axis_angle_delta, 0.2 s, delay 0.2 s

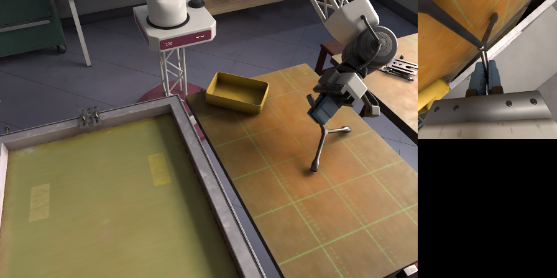R 1113 33 80, 34 -82 -45, 81 2 58, 9. Camera 1507 -395 602, -61 25 -75, 38 92 0

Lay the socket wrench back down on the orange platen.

position: -0.9 -0.6 -1.0; rotation: 0.67 -0.07 -0.74 20.7; gripper: 0.7
